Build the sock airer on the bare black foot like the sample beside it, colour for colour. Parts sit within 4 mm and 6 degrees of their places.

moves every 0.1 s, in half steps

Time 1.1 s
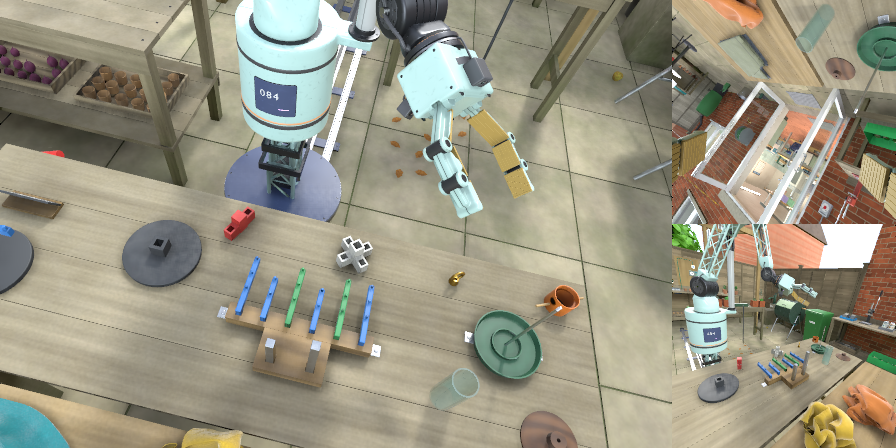C556 R574614342543535417573540555176e518475453

hold
B497500500
B489500500
B478500500
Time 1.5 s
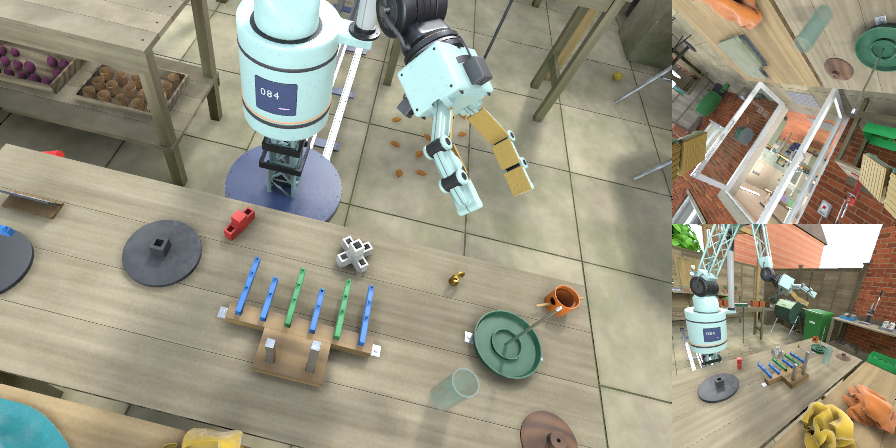C556 R575615344543536417573540555176e518475454

B467500500
B457501500
B449501500
B442500499
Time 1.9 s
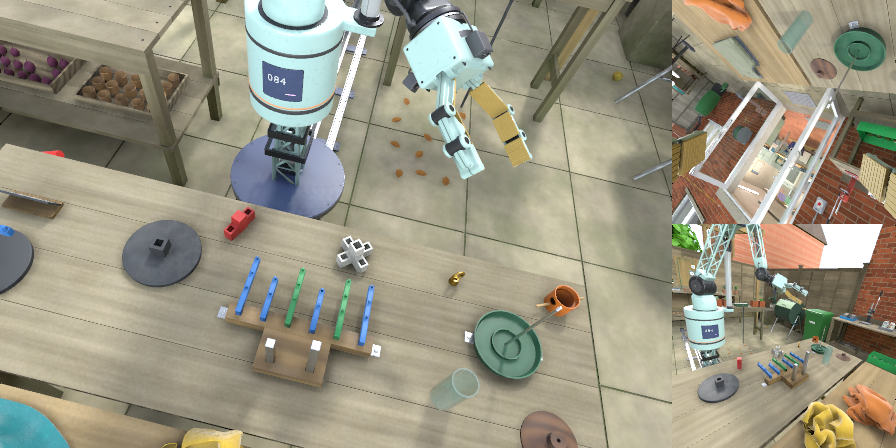C556 R578615359543536417573540555176e521475470

B438500499
B436501499
B435501500
B436500500
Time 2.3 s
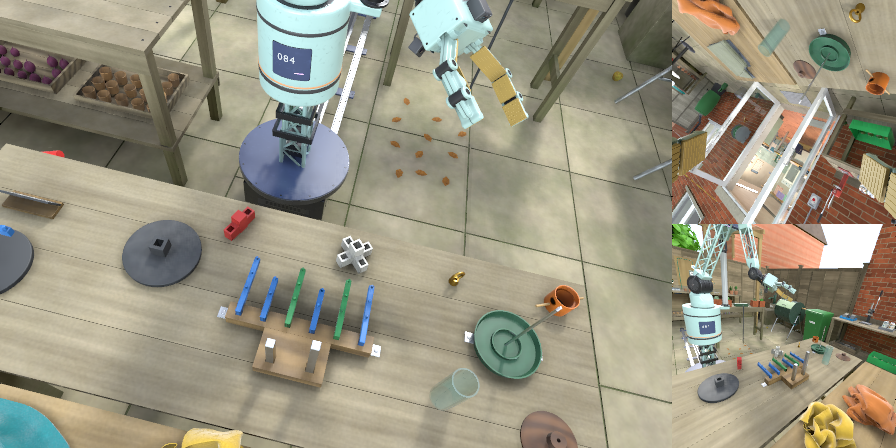C556 R583614388542535417574540554176e526475496

B439500500
B445501500
B452500500
B460500500
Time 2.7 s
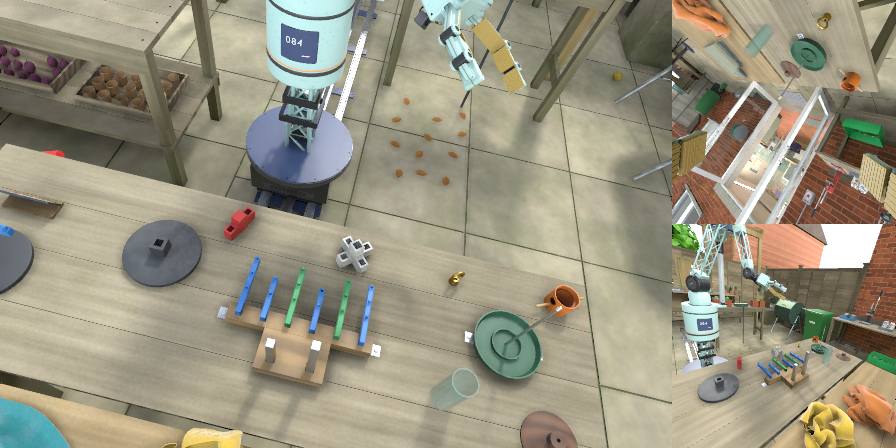C556 R588614410542535416574540554176e531475519

B470500499
B481500500
hold
hold
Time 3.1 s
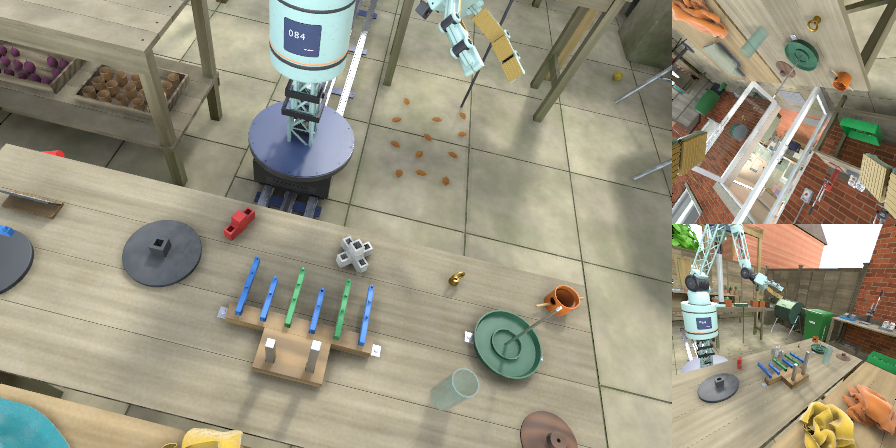C556 R589614417542535416574540554176e533475528

hold
hold
hold
hold
hold
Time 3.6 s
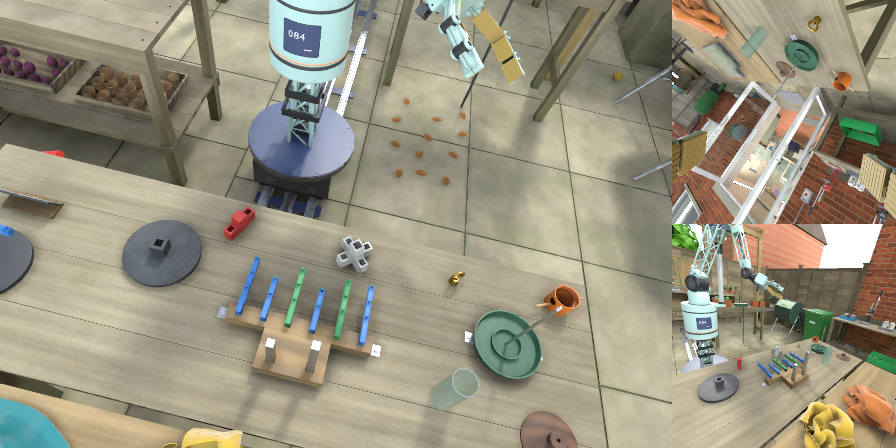C556 R589614417542535417574540554176e533475528

R489506486501502503484
R477512470499502506468
R465518453499500515500
R459522443500498527463
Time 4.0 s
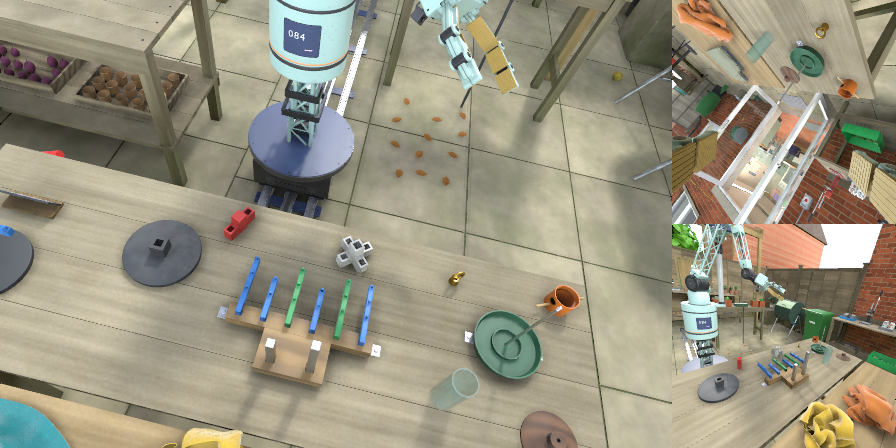C556 R585617411540537416572544554150e531477525

R456522442501496534500
R460520446502492537475
R460518451503490538500
R462518451503490538476
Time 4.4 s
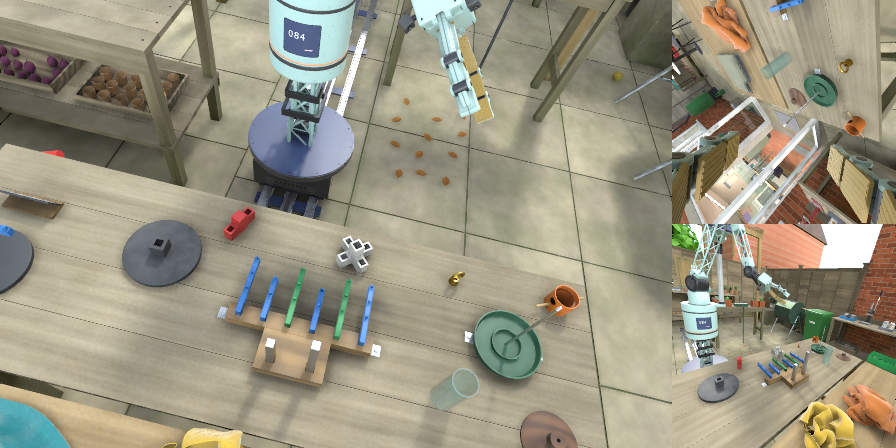C556 R577621400534547419555560558111e527478521

R462520451503490538500
R463520450503488538476
R463518450504488536500
R463518450504486536476
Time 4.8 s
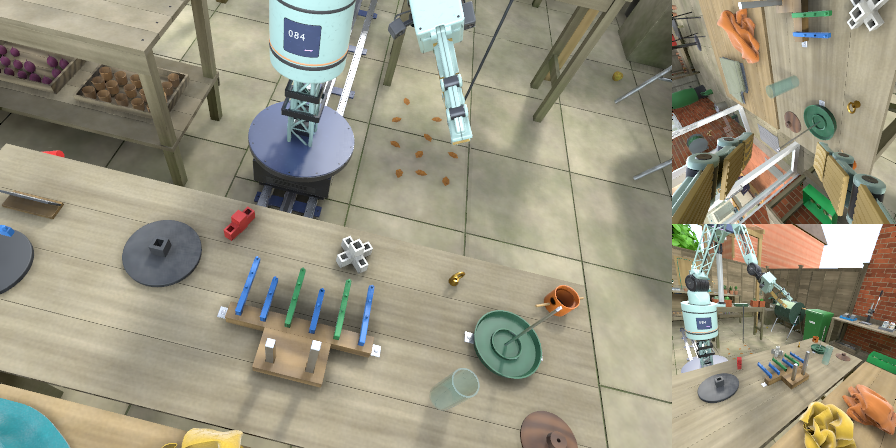C556 R569625389528557423532570564078e524479517

R462520451504486536500
R460518451505484534476
R463518450506484532500
R461520449506482532500
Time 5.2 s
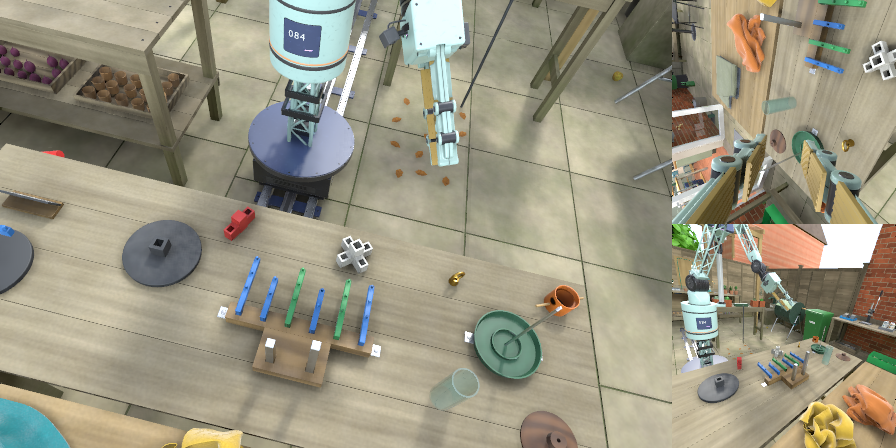C556 R561629379522566428506572569046e522482511

R463520450506482532500
R463518450506480532500
R463518450507480530500
R461520449507478530500
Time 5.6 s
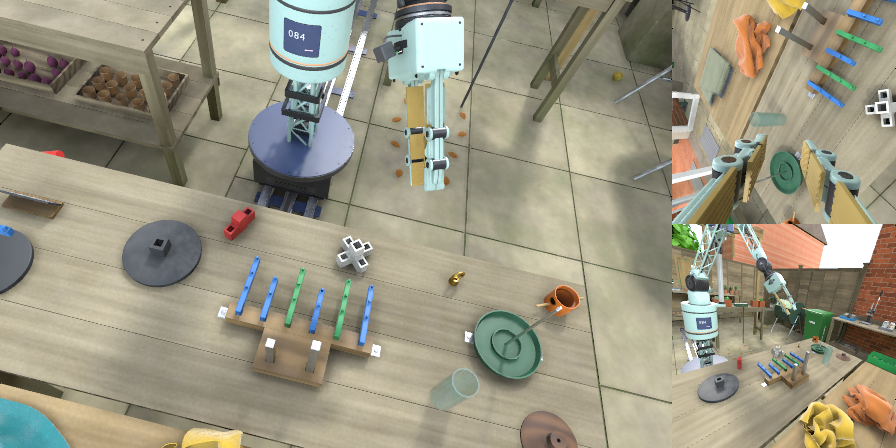C556 R554634368516574435479567571046e520487504

R458520450508478529500
R455518448509478527500
R451516446509476527500
R457518447511474528500
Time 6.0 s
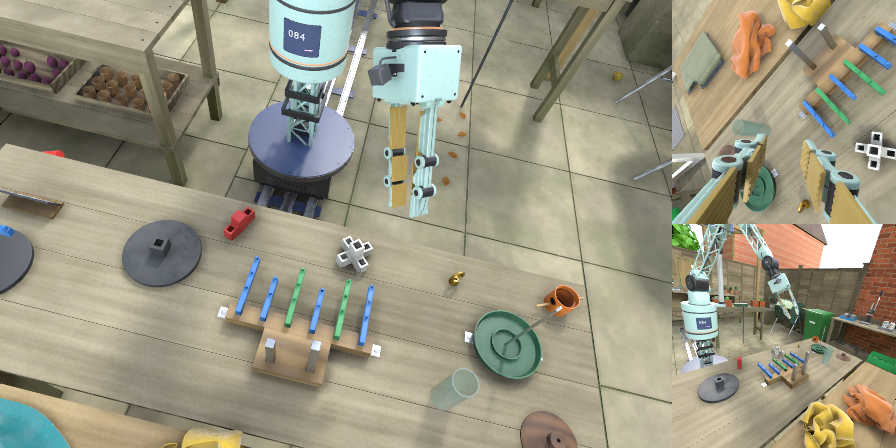C556 R545638357511581443454555570046e518493495

R461520449511474528500
R459520448509474527500
R461520449508474524500
R461520449508472524500
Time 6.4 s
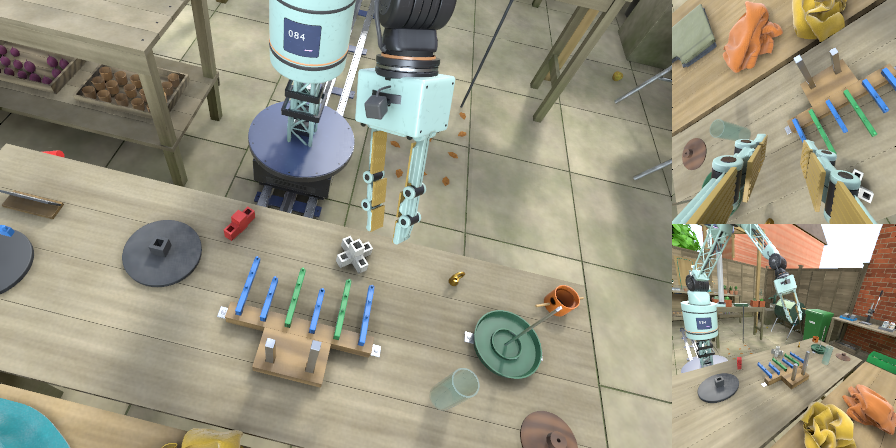C556 R538641348506587451434541564046e517502484

R461522449511472523500
R461522449511472523500
R462522447510472521500
R462522447510472521500
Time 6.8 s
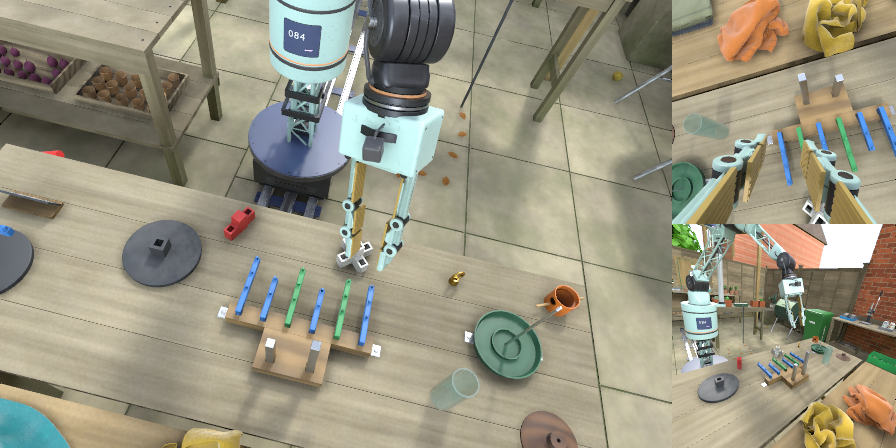C556 R530646336501592461415521548046e515514473

R460522446510472521500
R460524446510470521500
R455530439509470518500
R451536433508474515500
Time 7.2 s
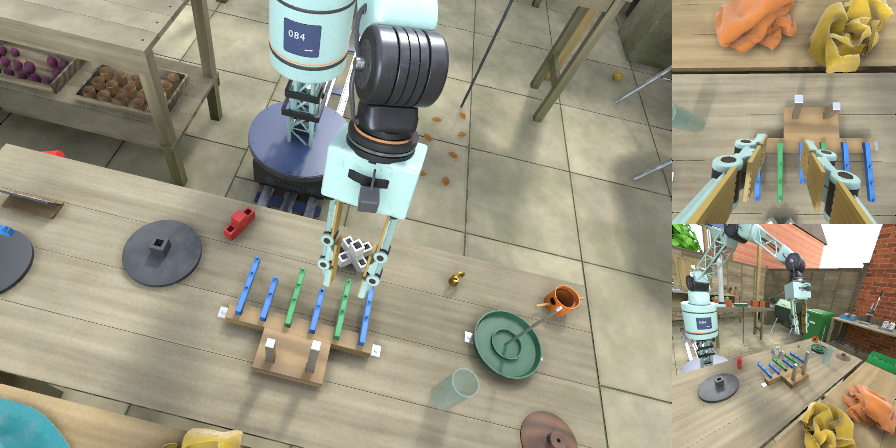C556 R521651325496595469405505530046e513529460

R454540432504484511500
R461540440496492507500
R473532460
R489522478
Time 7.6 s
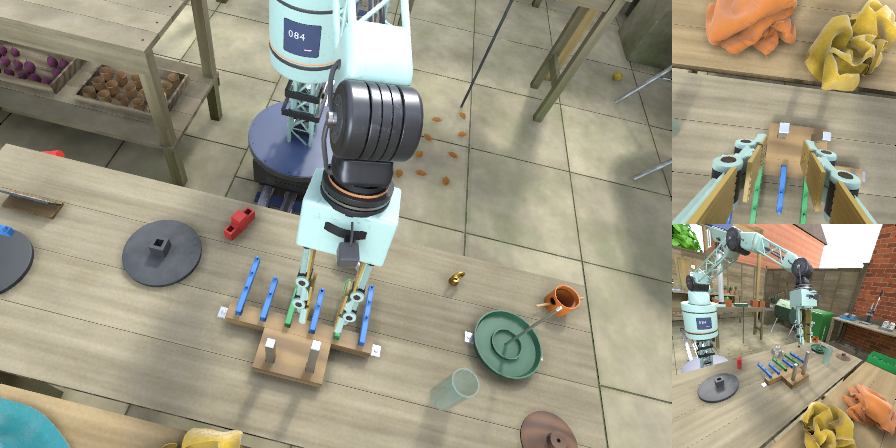C556 R513659313493596472402500521046e510546450

R498510490496502500500
hold
R500500500
hold
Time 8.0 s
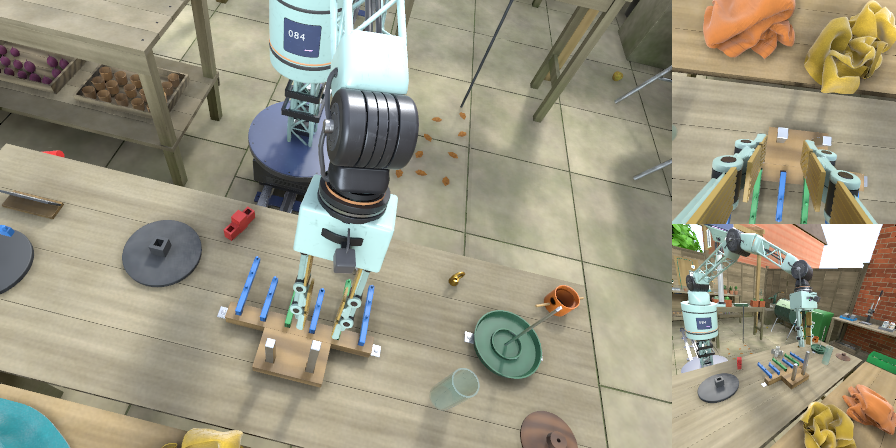C556 R513660312493595470402500522046e510547450

R500502500
R501514494
R500532487
R500558478497502501500
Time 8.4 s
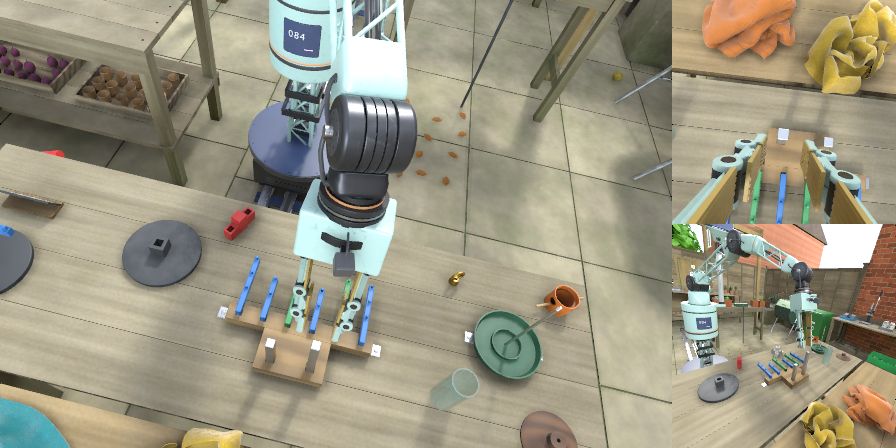C556 R513663310493595470403500522046e510549449

R498576472
R498586470
R494584472498502499500
R495564479
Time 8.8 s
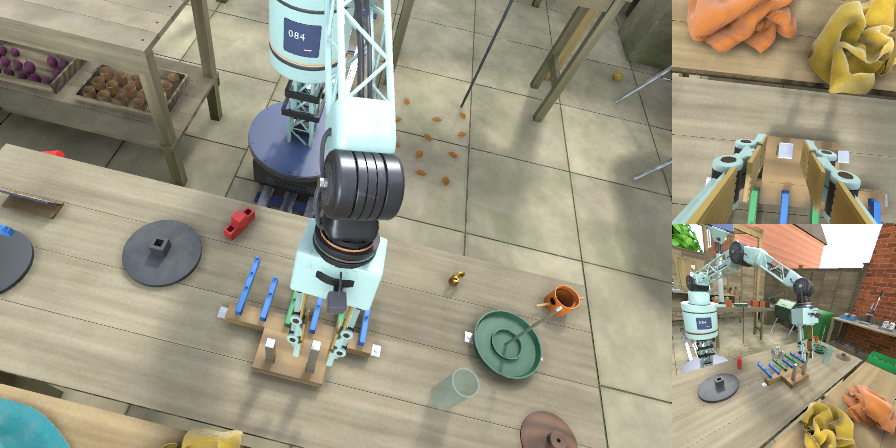C556 R512680305492595470403500524046e510564443

R497542485
R498522490
R497514496
R498504499
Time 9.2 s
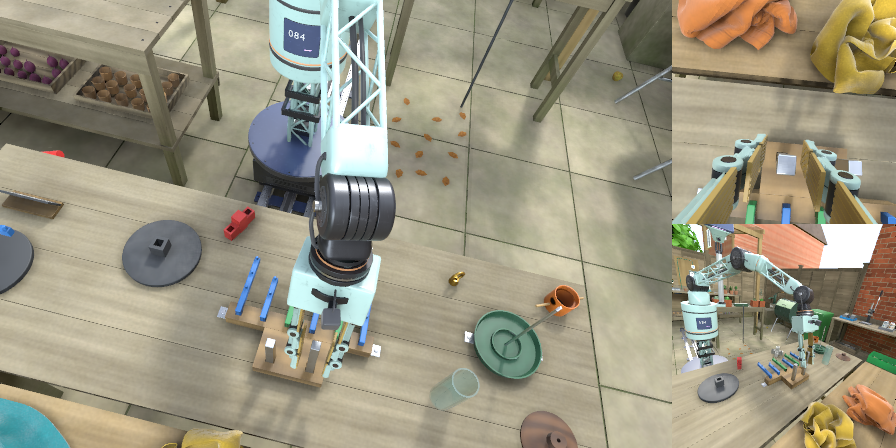C556 R511686302493595469403500524046e510570441

hold
hold
R500500500500500500460
R500500500500500500460
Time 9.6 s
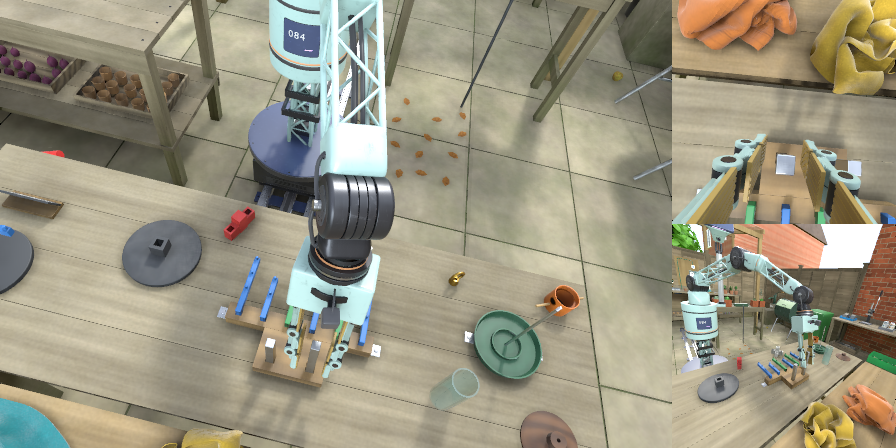C556 R511686302493595469403500524045e509569441

R500500500500500500460
R500500500500500500460
R500500500500500500470
hold
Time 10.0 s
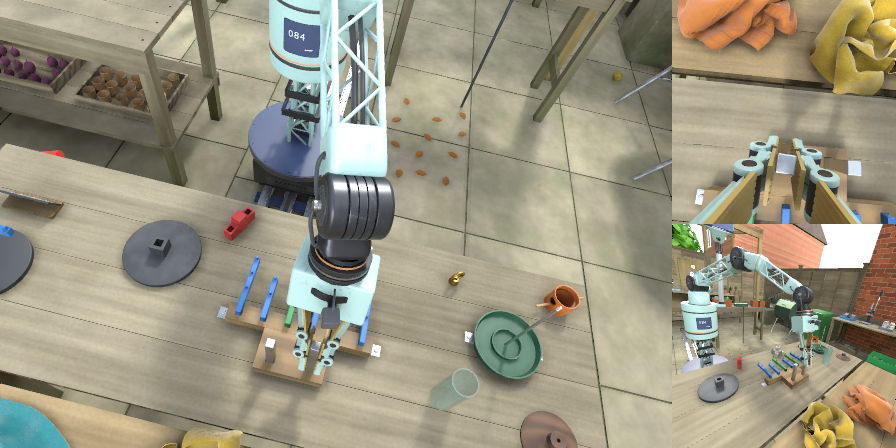C556 R511686302493595469403500524015e509569441

hold
hold
R500498500
R500484500
R500466500
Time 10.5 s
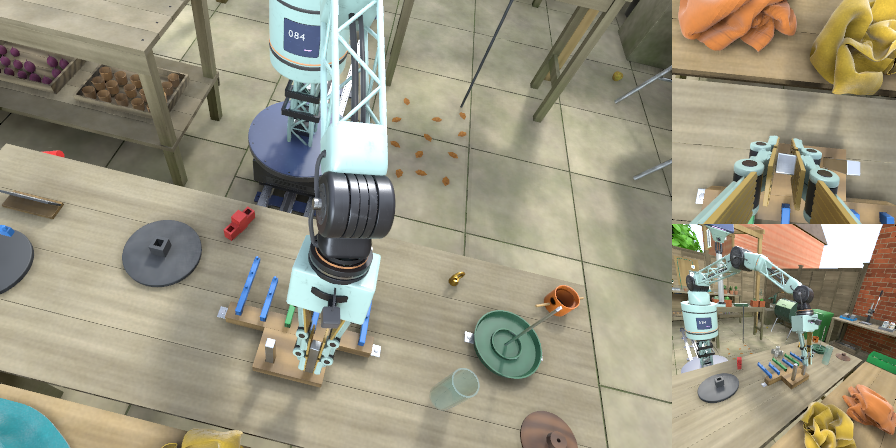C556 R511684302493595469403500524014e509569441

R500444500
R500436500
R500440500
R500452500
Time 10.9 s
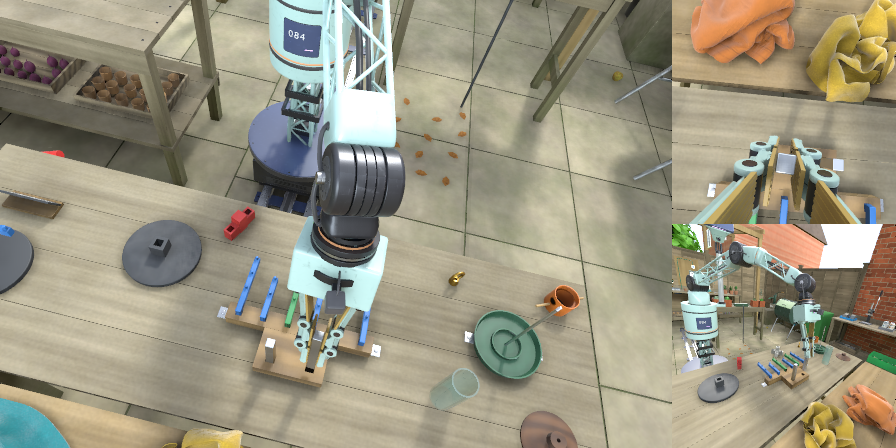C556 R511673302493595468403501524014e509563443

R500476500
hold
hold
hold
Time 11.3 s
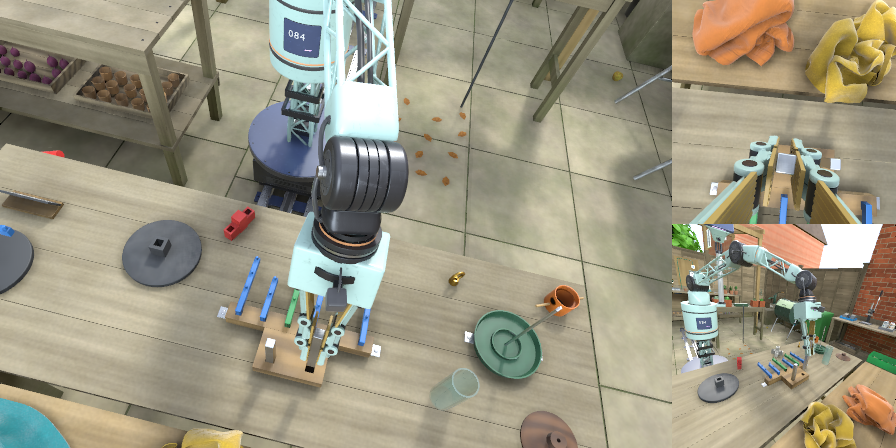C556 R511670302493595469403500524014e509562443

R499482502
R496462504
R482436513
R469424522
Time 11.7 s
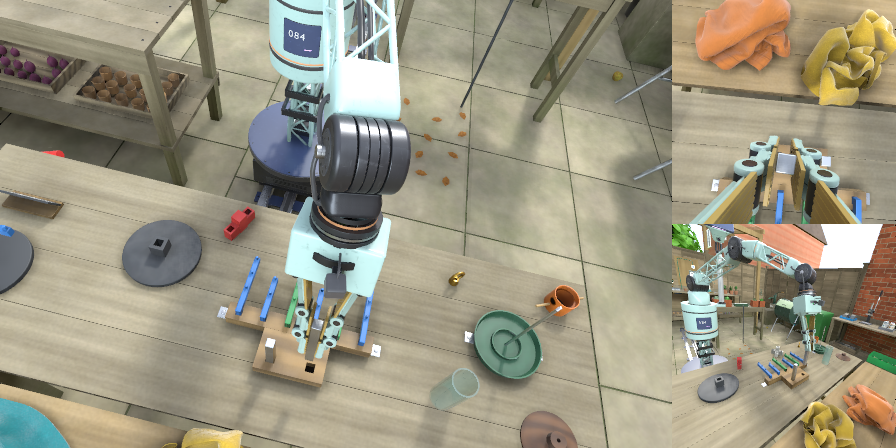C556 R509661304492594468403500524014e509557445

R447424538502498501500
R432434551
R421452559503498499500
R416466563
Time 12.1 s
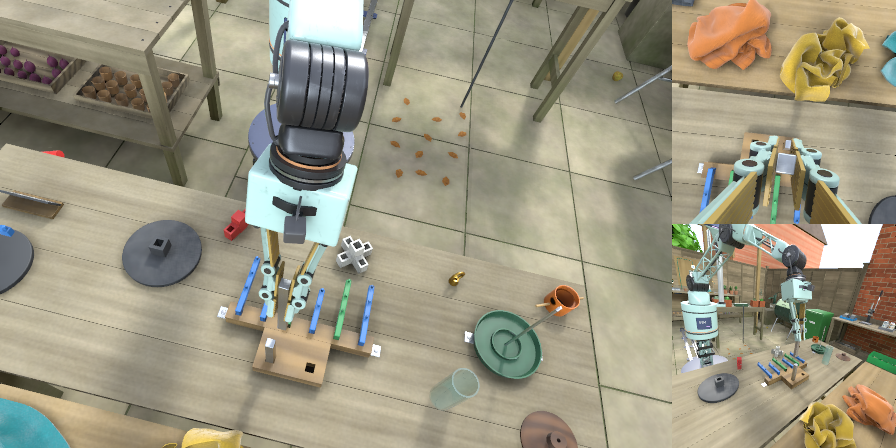C556 R495649315493594467403500522014e501538454

R414480564
R411486565
R411492565
R411496565504498500500
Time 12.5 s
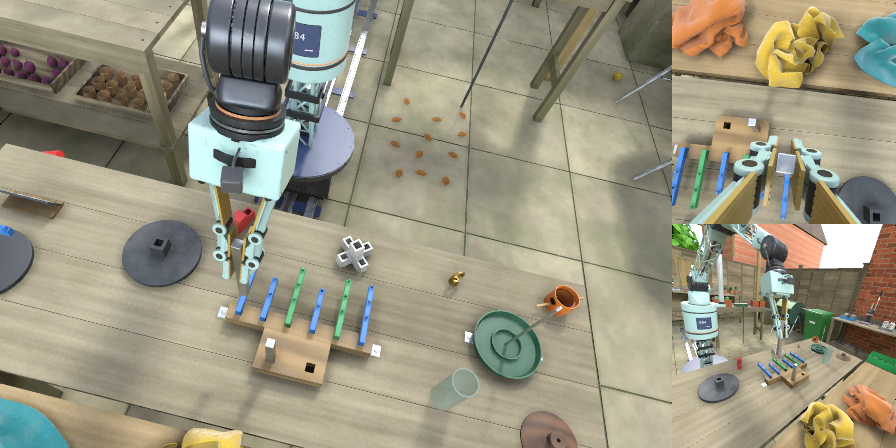C556 R476646328493594467402501522014e491524464

R411498565
R411498565
R411500565
R411504565504500502500
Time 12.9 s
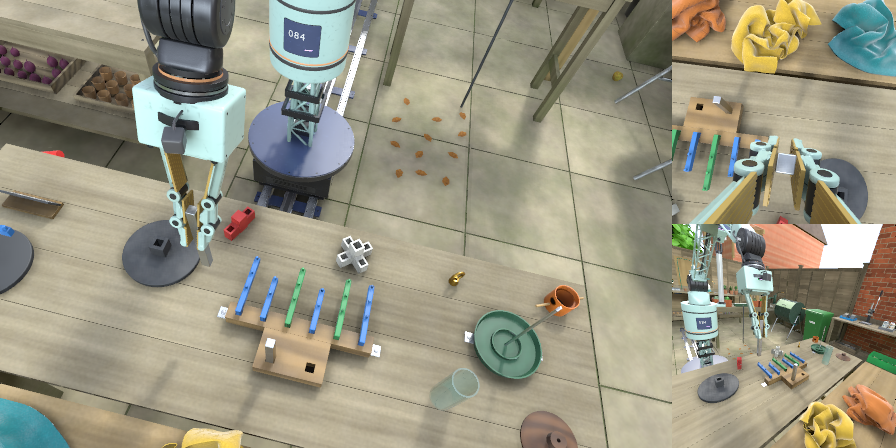C556 R458646341494594468402501521014e480515472

R411506565
R411508565
R411516565502498501500
R415526562
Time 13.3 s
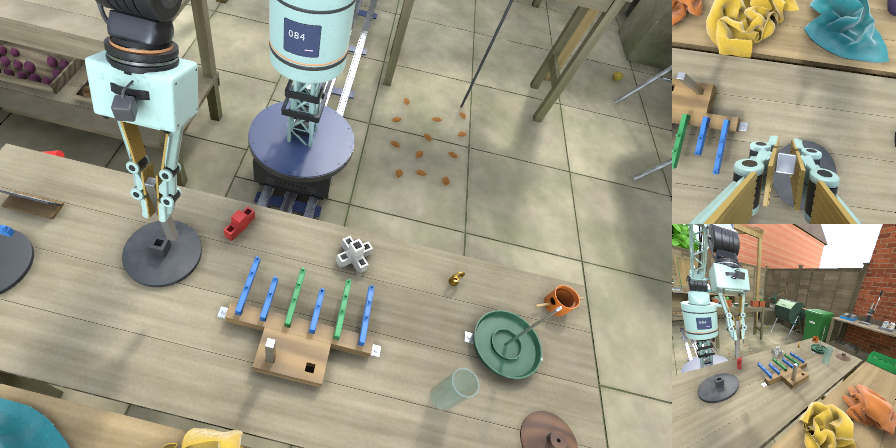C556 R439649355494594468402500520014e470509479

R421540559
R428554553
R450576537504500502500
R472588520
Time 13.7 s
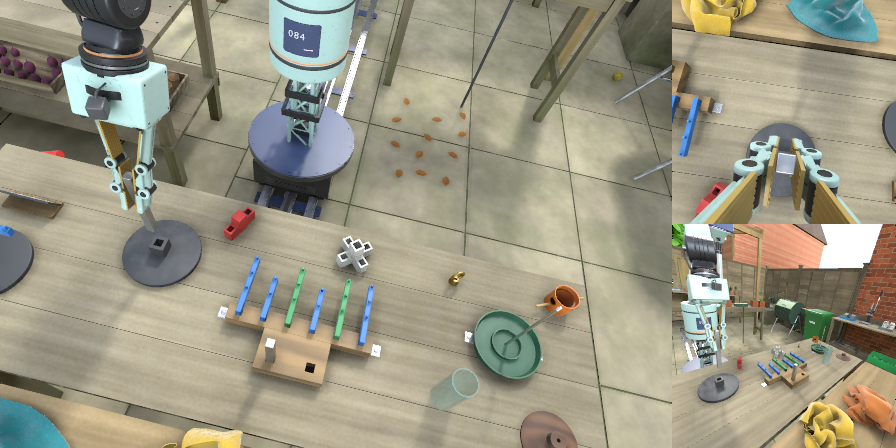C556 R427659364495595468402501519014e461510481

R490580506
R498560504
R502534501
R502518501
